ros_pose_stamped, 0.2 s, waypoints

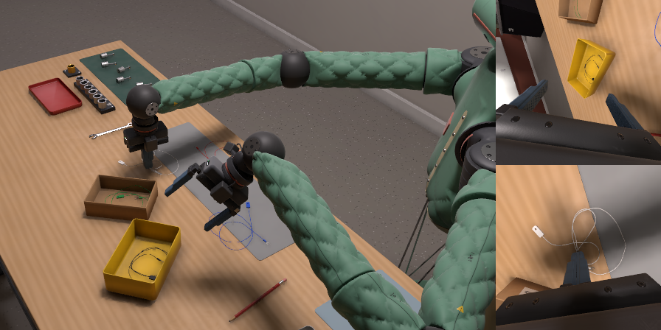R 944 180 871, 4 -4 -100, -73 -69 0, 0. L 709 484 1027, 68 25 -69, -70 -6 -72, 110. Camera 385 1343 1857, 18 -77 -61, -97 -25 3
right_pose: {position: {x: 0.9445, y: 0.1797, z: 0.8713}, orientation: {x: 0.918, y: -0.396, z: 0.025, w: 0.008}}
right_gripper: {position: 0.0000}
left_pose: {position: {x: 0.7086, y: 0.4842, z: 1.0272}, orientation: {x: -0.702, y: 0.591, z: -0.196, w: 0.345}}
left_gripper: {position: 0.1098}

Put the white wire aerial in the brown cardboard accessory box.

right_pose: {position: {x: 0.9443, y: 0.1806, z: 0.9062}, orientation: {x: 0.925, y: -0.377, z: 0.052, w: -0.021}}
left_pose: {position: {x: 0.7084, y: 0.4841, z: 1.0275}, orientation: {x: -0.702, y: 0.591, z: -0.196, w: 0.345}}
